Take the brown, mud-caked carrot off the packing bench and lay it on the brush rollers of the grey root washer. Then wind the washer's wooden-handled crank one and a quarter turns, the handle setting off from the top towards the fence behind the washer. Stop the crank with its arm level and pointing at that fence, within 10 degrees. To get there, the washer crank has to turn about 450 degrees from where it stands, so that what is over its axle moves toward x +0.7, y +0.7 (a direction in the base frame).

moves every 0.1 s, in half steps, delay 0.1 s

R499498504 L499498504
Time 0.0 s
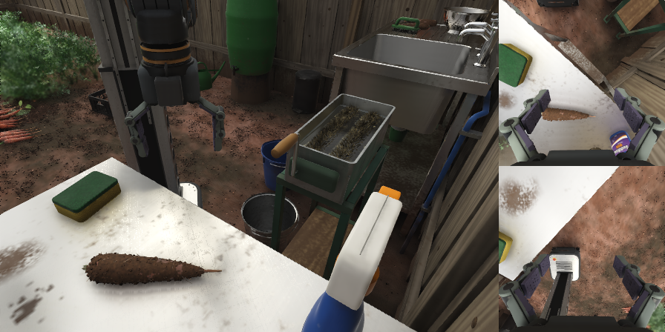C537 R366569331500600500401500483106e353525411 L473569350500600500599500517106e460525430

R494498505 L499496502500506497500
R487498508 L497492498498514496500
R472498512 L494486491497530490500
R457498518 L491478481497548483500
R450498521 L489470475498566476500
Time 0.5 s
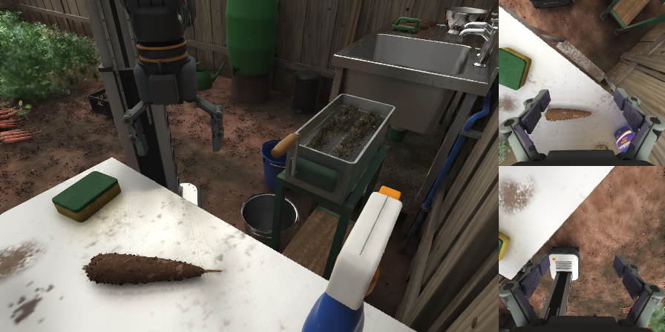C537 R363569333500600500401500483106e351527412 L473568348504600498600496502106e458525429

R456498520 L485464467499580470500
R472498514 L484462464501588468500
R487498508 L485460459502592467500
R496498505 L486462461503592465500
L486458458503592462500
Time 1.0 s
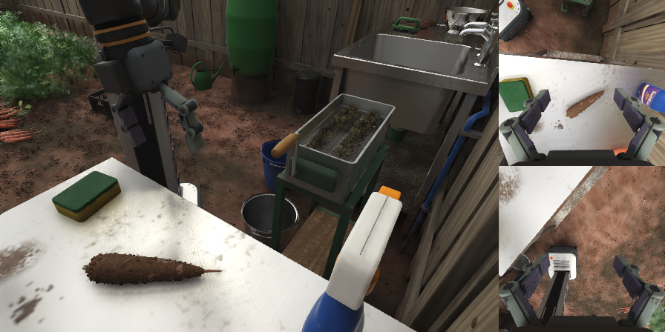C537 R357569335500600500401500483106e347530414 L470561341522597492583477450106e452521426

L483458458505592462500
L483458458506592460500
L482458457506590460500
L482460457508590459500
L483458456508590459500
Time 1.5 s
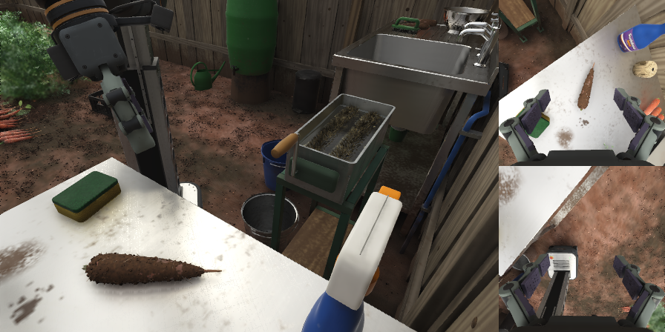C537 R357569335500600500401500483106e347530414 L466552330538589473519464409106e443520425

L482460457509588457500
L480458456510588455500
L478458455510586453500
L479458458508582454500
L481462462507574456500
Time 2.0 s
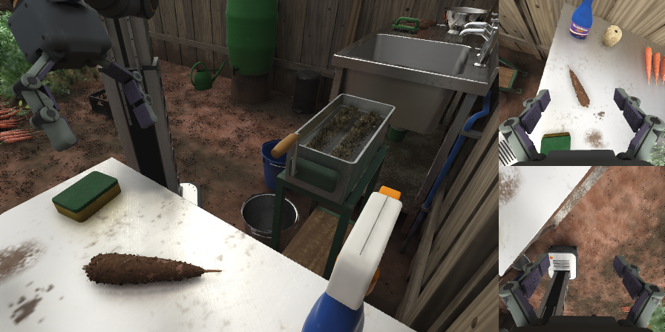C537 R357569335500600500401500483106e347530414 L462544320542578453450477416106e439520426

L484470471506560465500
L488478479503544472500
L493486490502526484500
hold
hold
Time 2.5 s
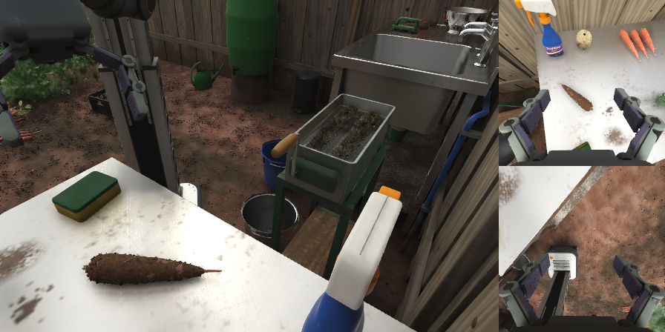C537 R357569335500600500401500483106e347530414 L459540315540572443424491435106e438520427

hold
L502498504
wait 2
R501496506 L503496507
hold
L503496507
hold
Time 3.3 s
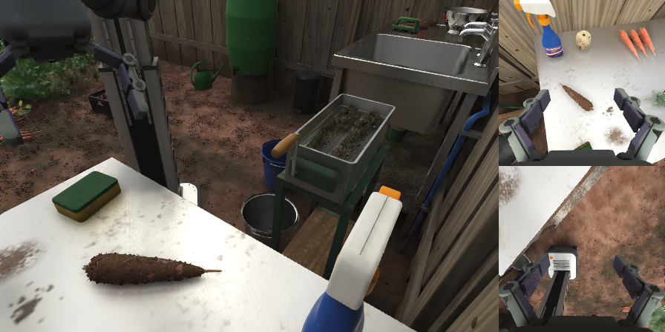C537 R357569335500600500401500483106e347531414 L459539316540572443424491436106e438521427

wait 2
R500502503 L502504504
R500512503e501510496 L502514504e502512497
R500528503e501528496 L502530504e502528497
R500546503e501544496 L500546503e502544497
R500558503e502552497 L500558503e502550497
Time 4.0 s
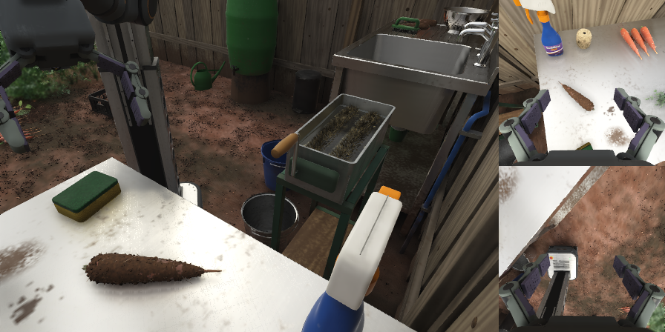C537 R357573335500600500401500483106e347535414 L460544316540572443424491436106e438525427

R500564503e501552498 L500564503e503554500
R500560503e501552498 L500560503e503552500
R502554504e502550497 L500554503e502550497
R502552504e502550497 L502552504e502550497
R500552503e502550497 L502552504e502550497
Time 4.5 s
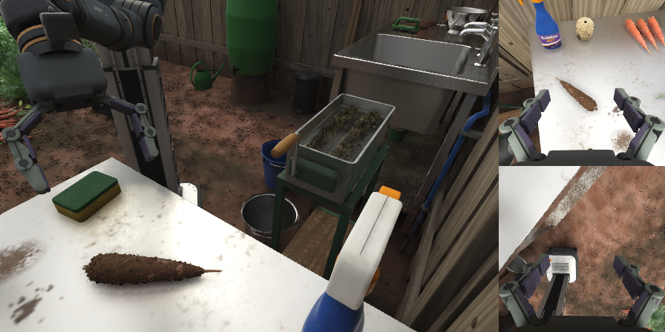C537 R357585335500600500401500483106e347544415 L459556316540572443424491436106e438535427

R500552503e501550496 L502552504e502550497
R500550503e501550496 L500550503e502550497
R500552503e501550496 L500552503e502550497
R500552503e501550496 L500552503e502550497
R500552503e501550496 L500552503e502550497
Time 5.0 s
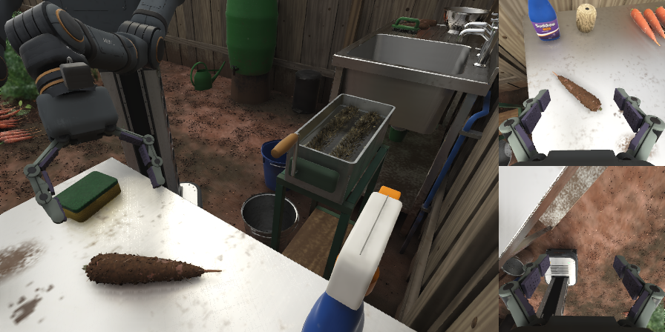C537 R357597335500600500401500483106e347556415 L460567316540572443424491436106e438547427

R500544503e502548494 L500544503e504548495
R500532503e502540494 L500532503e502540494
hold
R500504503
hold
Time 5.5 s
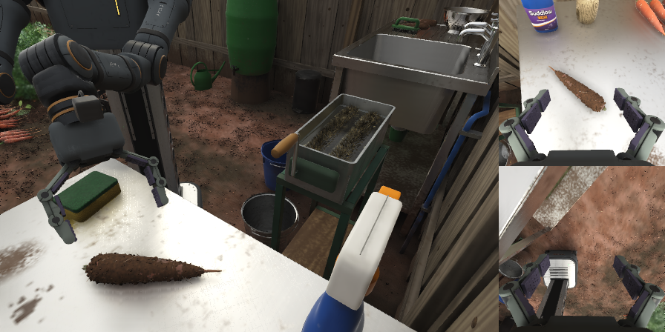C537 R357605335500600500401500483106e347567414 L460575315540572443424491436106e438557427

L501500506
hold
hold
L504504501500498497500
L510508500497494493500
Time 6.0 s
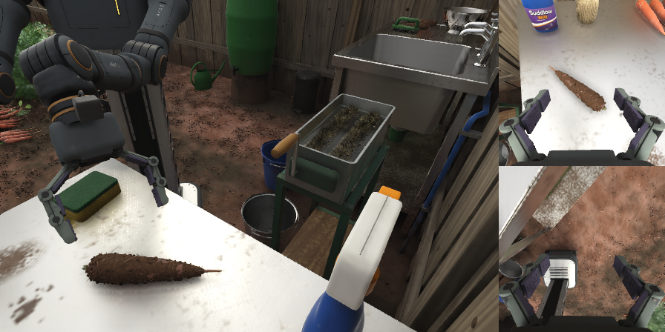C537 R357605335500600500401500483106e347567414 L460575316540572443424491436106e438557427

L515520496497488488500
L520532492494484481500
L517544487494484478500
L510550483492488477500
L499550484492494480500
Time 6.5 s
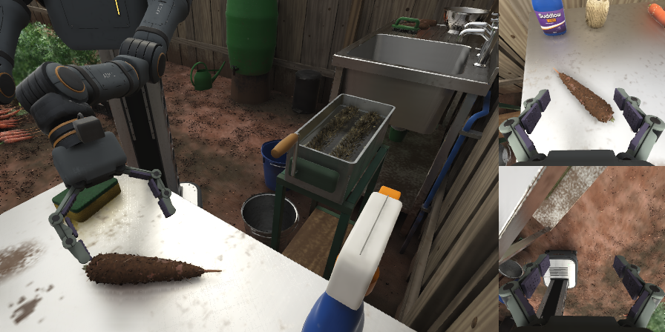C537 R357605335500600500401500483106e347567414 L463583313554564445430498428106e437554425

L490548490493498485500
L485538494495502494500
L487530498
L492516501
hold
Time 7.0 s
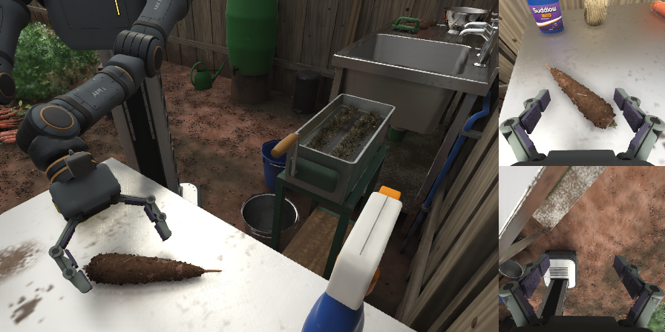C537 R357605335500600500401500483106e347567414 L461591310558558444430500428106e437551424

hold
L501498506500500500460
L501498506500500500460
L501496506500500500460
hold
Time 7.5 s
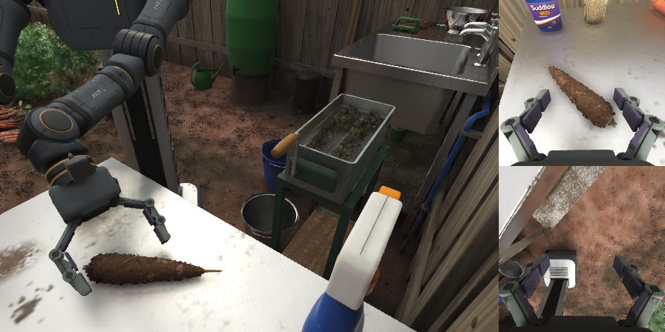C537 R357605335500600500401500483106e347567414 L460592310558558444430500428102e437550424

L501496506500500500460
L503498507500500500460
L504498505500500500460
L504500505500500500460
L502498504500500500460
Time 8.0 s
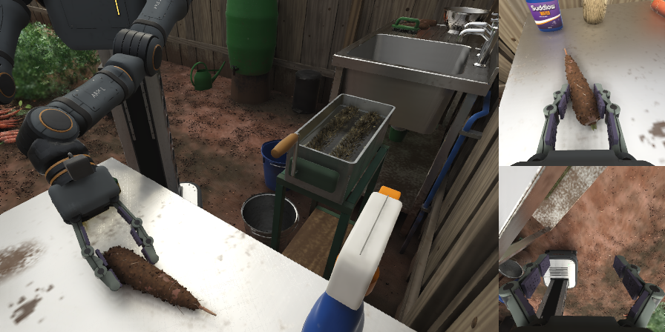C537 R357605335500600500401500483106e347567414 L460591310558558444430500428037e437550423

L501500506500500500490
L501500506500500500490
L501500506500500500490
L501500506502500501490
L501500506502500501490
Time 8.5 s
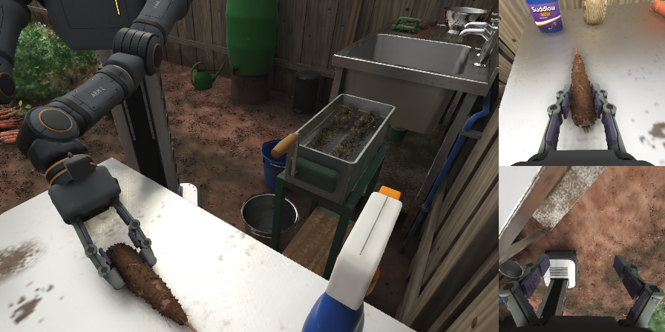C537 R357605335500600500401500483106e347567414 L460591310559558444430500428035e437549423

hold
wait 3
L504488508501500506500
L511474513505498511500
L526454526505490516500
L541440539504480518500
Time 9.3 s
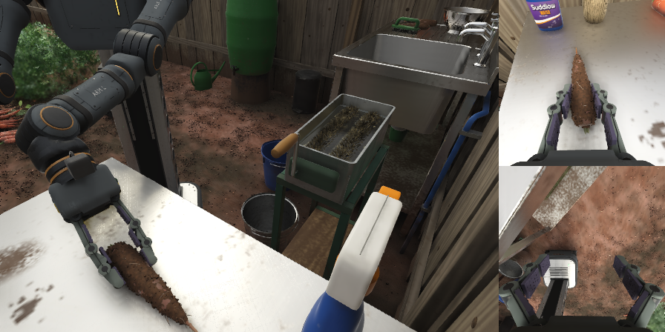C537 R357605335500600500401500483106e347567414 L461589311557561445431499428035e437551424

L561438559502466521500
L581442576500452520500
L602452594497438518500
L618462607495430514500
L630474614493426510500
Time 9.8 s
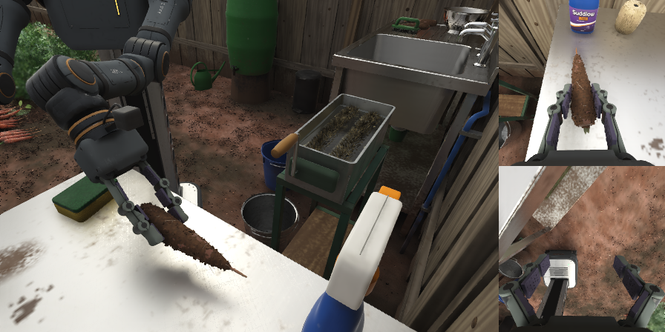C537 R357605335500600500401500483106e347567414 L474579322559570460451491413035e441555425

L636486616491428509500
L642498610492436504500
L647508604492444501500
L652516597493454500500
L652518593494462498500
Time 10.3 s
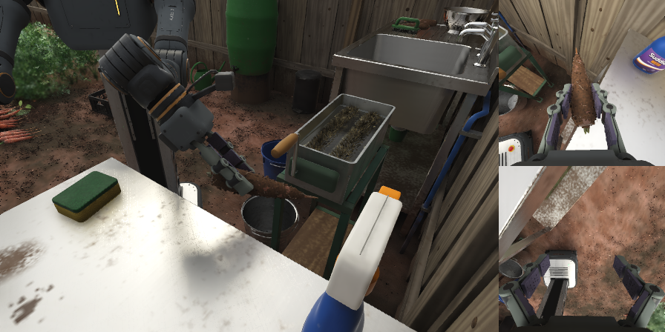C537 R357605335500600500401500483106e347567414 L501577345567572486496484401035e453562429

L650522593496468499500
L647520594496472499500
L642520600496472499500
L638518607496472499500
L629516615497470500500
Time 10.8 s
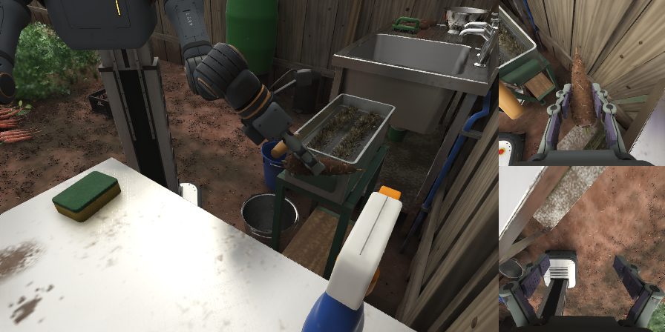C537 R357605335500600500401500483106e347567414 L536582366569572501522480405035e478568441

L620516624497468500500
L612514632500464500500
L603516641500462500500
L593516648503462500500
L582520653504462501500
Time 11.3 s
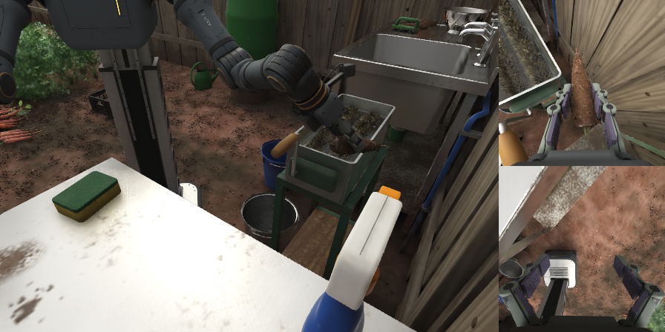C537 R357605335500600500401500483106e347566414 L561587392567573516544479413035e497567458

L571524658508464499500
L562528661511466498500
L552530663516470499500
L544532668520474500500
L537534667523478499500
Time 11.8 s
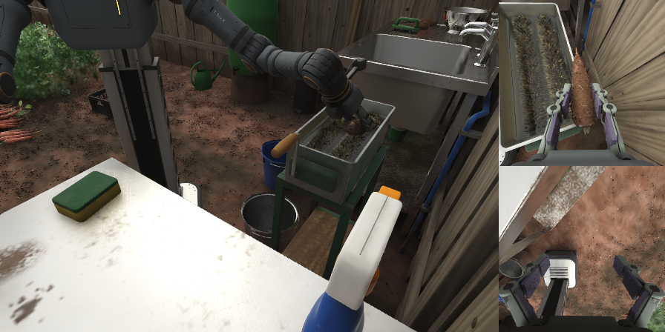C537 R357605335500600500401500483106e347566414 L576593425561570537564484425035e511561481

L530534667526480499500
L524530655526482499500
L517524641524484500500
L512516607520488500500
L507510576514492501500
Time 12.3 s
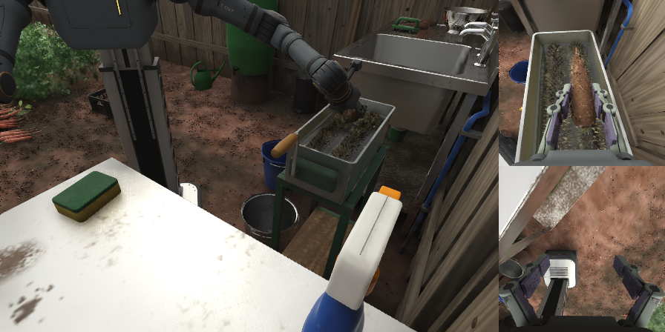C537 R357605336500600500401500483106e347566414 L582600455556562555573495432035e517549497

L501504543
hold
hold
hold
hold
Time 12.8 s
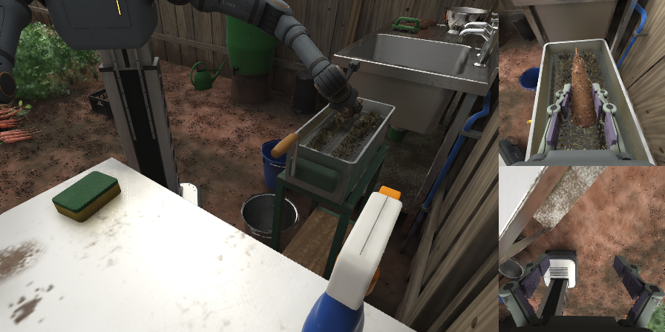C537 R357605335500600500401500483106e347566414 L583602465553559561575500434035e519543501

hold
L496496502
L493494503
hold
hold
L495496504500498500500
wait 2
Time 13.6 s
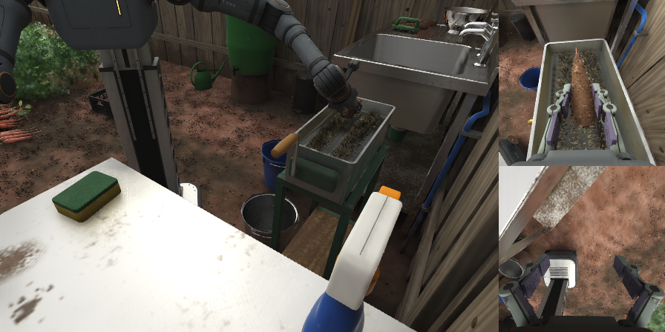C537 R357605335500600500401500483106e347566414 L582602465553559561576500435035e519543501

L496508499
L491520496
L489542492
L487556488501502498500
L488560489
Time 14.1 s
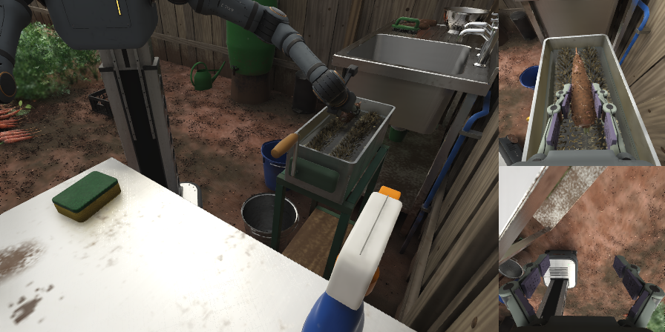C537 R357605336500600500401500483106e347566414 L581606464553559561576500435035e517549500

L489552492
L492538497
L494528498500502500523
L496516502
L497506500
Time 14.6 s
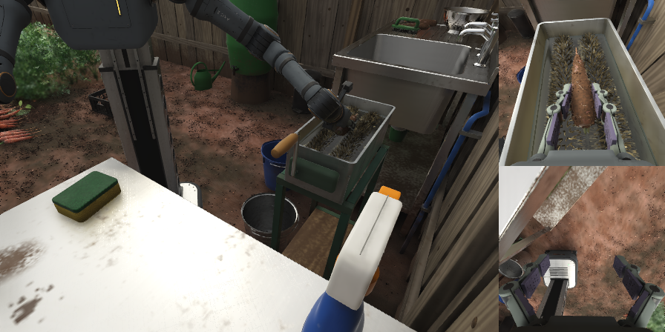C537 R357605335500600500401500483106e347566414 L580617462554558561575500434037e511562495

hold
hold
hold
hold
hold
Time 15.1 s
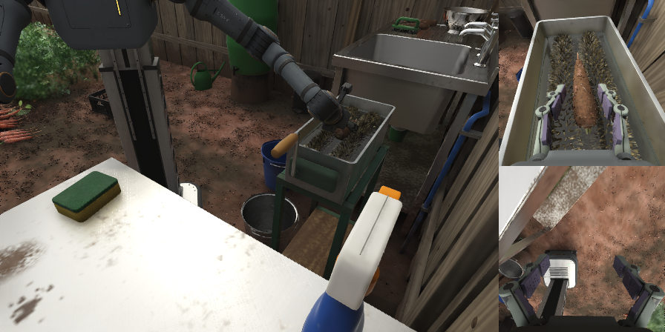C537 R357605335500600500401500483106e347566414 L580617462554558561575500434058e511562495

hold
L499484502498500499500
L498470499
L496450485495502496500
L491440469495504494500
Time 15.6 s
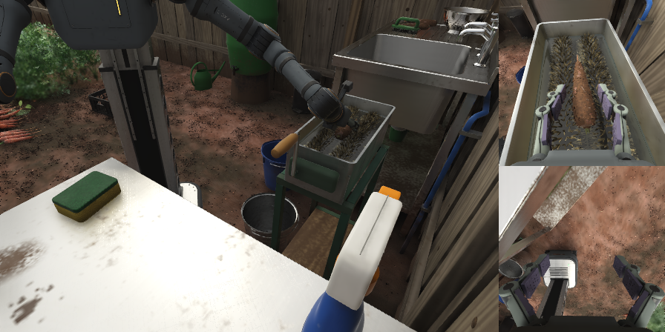C537 R357605335500600500401500483106e347566414 L580615461554559560575499434058e511561496

L484432444491510489500
L479430420487514483500
L469426399482518477500
L462426386478520476500
L453422380474520474500
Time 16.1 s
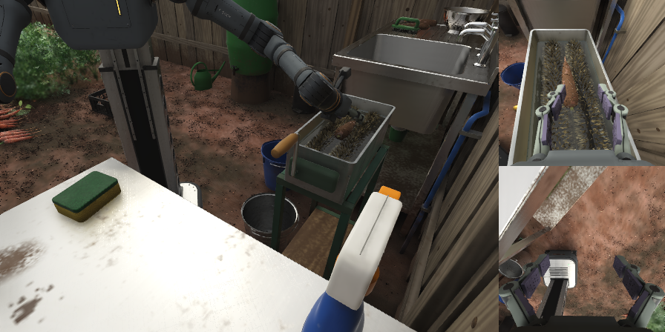C537 R357605335500600500401500483106e347566414 L576599444567557548567483427058e512559494

L445420379473522476500
L432420382470520476500
L420422385469520478500
L407428393465518480500
L394434401463516483500
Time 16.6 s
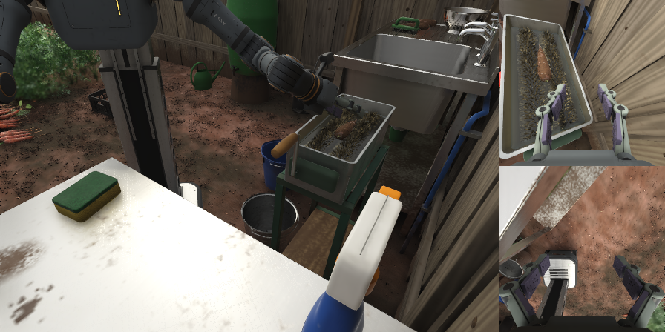C537 R357605335500600500401500483106e347566414 L561583419581553525551458425058e504569483

L382442415461514486500
L370448424459512492500
L361460436457508501500
L353472443459506510500
L348490454459502520500
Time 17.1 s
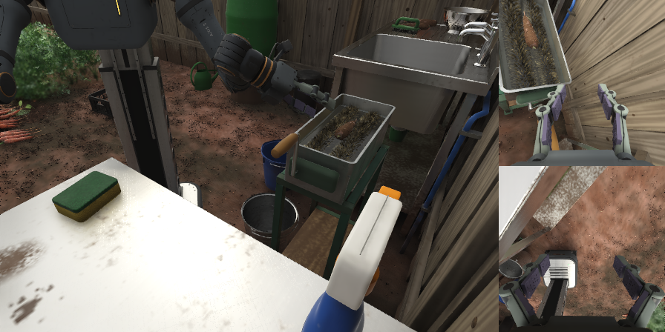C537 R357605335500600500401500483106e347566414 L535574403584554503544435438058e485582472

L350510461462500529500
L369536470467498535500
L399556476474498536500
L442560485485498528500
L477552494493498520500
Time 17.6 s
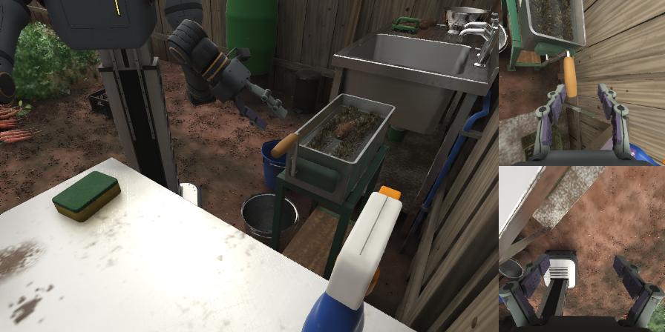C537 R357605335500600500401500483106e347566414 L510580396571570490559434453058e463589467

L498532499
hold
hold
hold
hold
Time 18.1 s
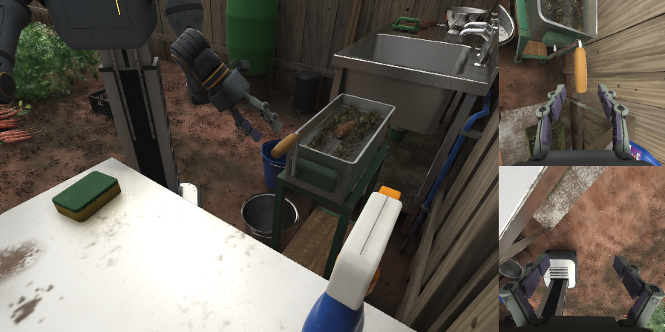C537 R357605335500600500401500483106e347566414 L510585396568573490562436454058e465589468

hold
L502500501
hold
hold
hold
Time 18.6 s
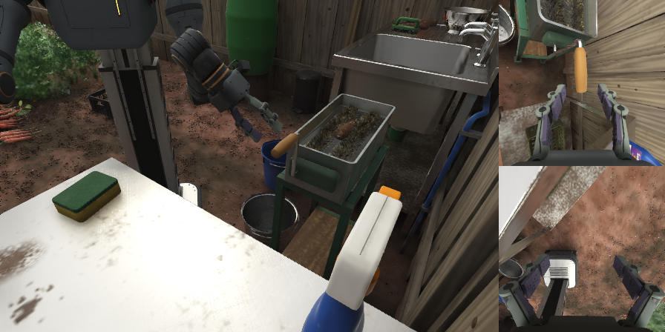C537 R357605335500600500401500483106e347566414 L510585396568573490562436454058e465589468

L506504502500500503500
L515512503
L529524504503498507500
L538534505503498507500
L541538505503498507500
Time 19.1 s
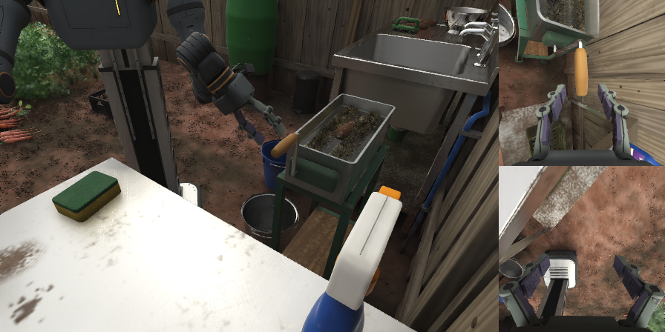C537 R357605335500600500401500483106e347566414 L514588396565575491564439454058e471588470

L538536505502498504500
L529530504
L522522501500500503500
hold
hold
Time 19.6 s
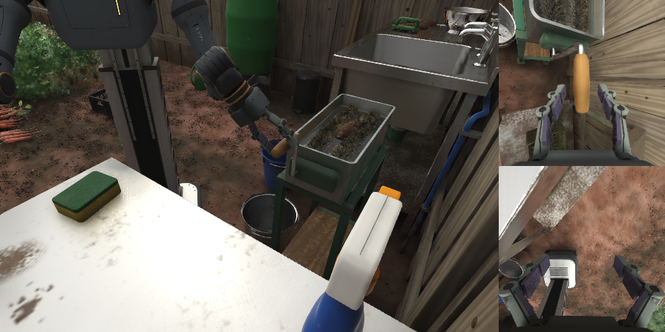C537 R357605335500600500401500483106e347566414 L520595396564577493566441453058e479586473

hold
L499498502500500500468
hold
hold
hold
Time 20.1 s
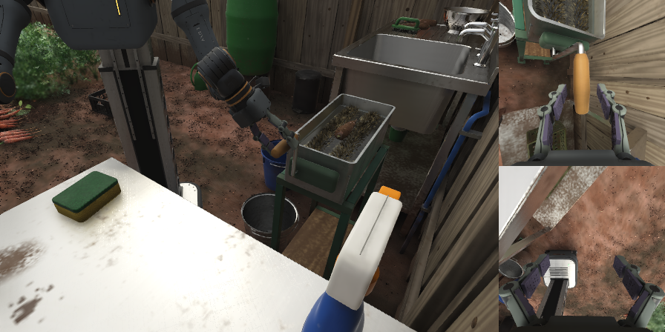C537 R357605335500600500401500483106e347566414 L520595396563577493566441453044e479586473

hold
hold
hold
hold
L509498494498500499496
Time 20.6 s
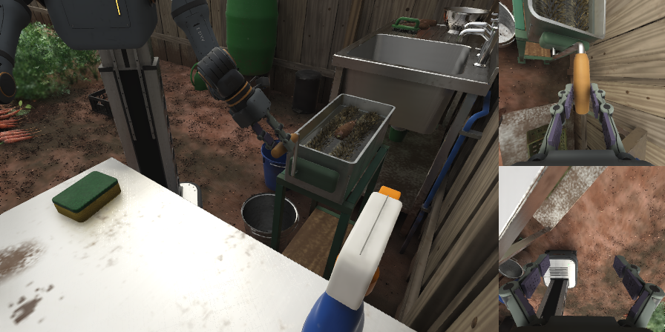C537 R357605335500600500401500483106e347566414 L520595396563577493566441453029e479586473

L522498486
L545504471
L566512456500500497500
L581530445
L588548440
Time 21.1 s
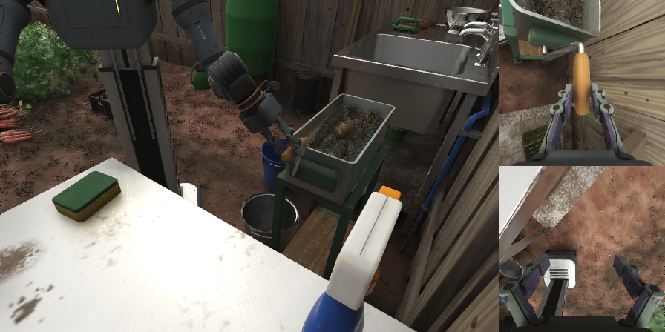C537 R357605336500600500401500483106e347566414 L528597391563577493567442453029e482584470

L587566442500500497500
L579580446
L568592453500500500500
L557604462502500501508
L544614470502500504506
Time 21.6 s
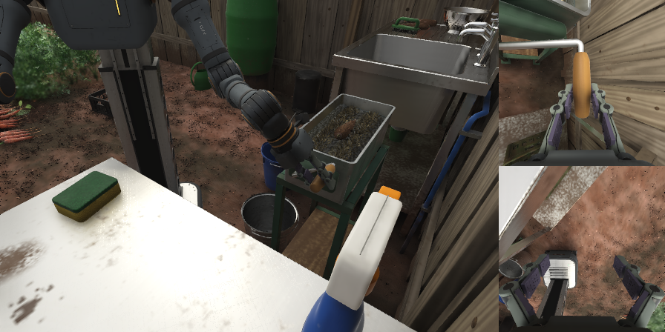C537 R357605335500600500401500483106e347566414 L546614378564577495566442453029e484577458

L531622481502500504500
L514626491504500505500
L499628502504500505500
L481626513505500506500
L464624526504500508508
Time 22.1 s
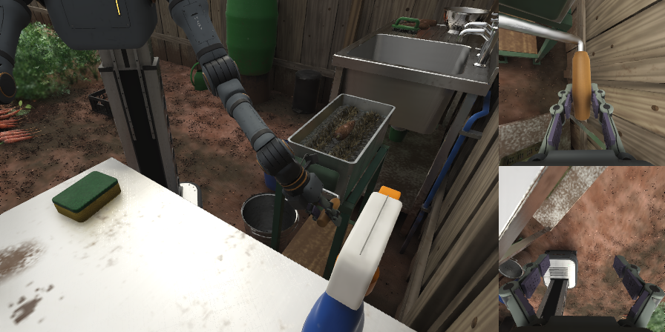C537 R357605335500600500401500483106e347567414 L551640375562579497568445452028e481571446

L446616537504500508506
L430606548504500508500
L416590558
L406576565504500505500
L397558571502500504500
